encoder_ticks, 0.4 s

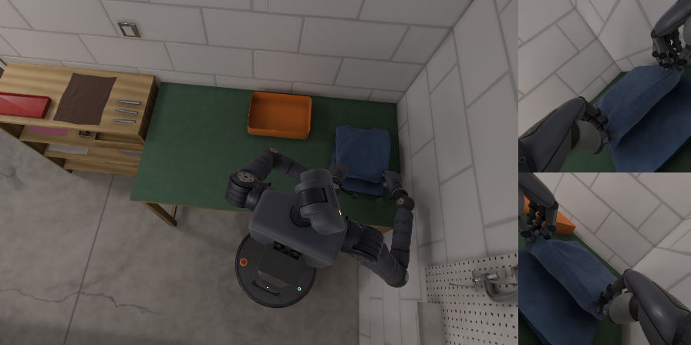R joints -4 40 -4 98 69 -36 -36, 524 -305 900, 33 18 -93, 81 45 38, 0, tips 13 40 125, 22 52 126, 9 55 127, -13 47 122, -28 49 109. L joints 48 2 -97 91 -12 -89 97, 474 -108 900, 38 -1 -93, -93 2 -38, 1, tips 19 -40 124, 21 -58 126, 4 -53 128, -13 -47 121, -27 -49 110. Torso joints 812. Base. Camera -218 29 2361, 33 15 -93, 42 -91 0
2006,2502,1997,3168,2835,1636,1640,0,13,40,125,22,52,126,9,55,127,-13,47,122,-28,49,109,2591,2073,939,3087,1914,1030,3153,1,19,-40,124,21,-58,126,4,-53,128,-13,-47,121,-27,-49,110,812,0,0,2048

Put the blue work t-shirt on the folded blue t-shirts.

1955,2502,2015,3177,2847,1647,1616,0,22,85,96,18,24,111,5,38,118,-13,47,122,-27,50,109,2560,2060,923,3078,1899,1019,3166,0,22,-80,99,19,-31,113,5,-35,118,-12,-47,121,-27,-49,110,812,0,0,2048
